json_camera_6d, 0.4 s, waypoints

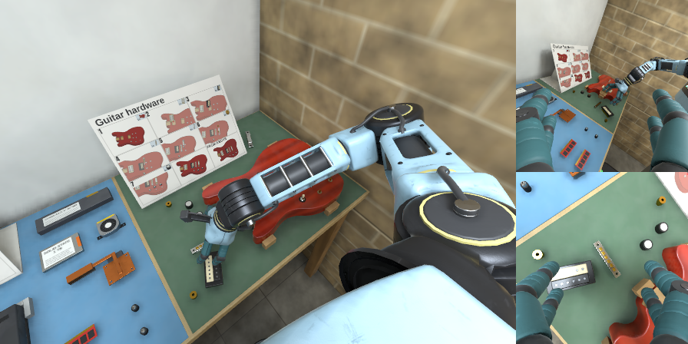R -118 163 599, -40 49 77, 1 -84 54, 97, tips 19 -57 131, 19 57 131, -19 57 131, -19 -57 131. L -470 247 190, 51 -55 66, 82 9 -57, 112, tips 19 66 131, 19 -66 131, -19 -66 131, -19 66 131. Base. Head -38 49. Camera 665, 0 -66 -75
{"right": {"position": [-0.118, 0.163, 0.599], "rotation": [-0.917, -0.222, -0.332, 0.008, -0.842, 0.540], "gripper": 0.097, "thumb": [0.019, -0.057, 0.131], "index": [0.019, 0.057, 0.131], "middle": [-0.019, 0.057, 0.131], "ring": [-0.019, -0.057, 0.131]}, "left": {"position": [-0.470, 0.247, 0.190], "rotation": [-0.252, -0.833, -0.492, 0.820, 0.087, -0.566], "gripper": 0.112, "thumb": [0.019, 0.066, 0.131], "index": [0.019, -0.066, 0.131], "middle": [-0.019, -0.066, 0.131], "ring": [-0.019, 0.066, 0.131]}, "base": [0.000, 0.000, 0.000], "head": [-0.657, 0.854]}

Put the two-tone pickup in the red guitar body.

{"right": {"position": [-0.140, 0.199, 0.580], "rotation": [-0.871, -0.168, -0.463, -0.196, -0.745, 0.638], "gripper": 0.097, "thumb": [0.019, -0.057, 0.131], "index": [0.019, 0.057, 0.131], "middle": [-0.019, 0.057, 0.131], "ring": [-0.019, -0.057, 0.131]}, "left": {"position": [-0.470, 0.246, 0.190], "rotation": [-0.251, -0.834, -0.491, 0.820, 0.086, -0.566], "gripper": 0.112, "thumb": [0.019, 0.066, 0.131], "index": [0.019, -0.066, 0.131], "middle": [-0.019, -0.066, 0.131], "ring": [-0.019, 0.066, 0.131]}, "base": [0.000, 0.000, 0.000], "head": [-0.656, 0.854]}
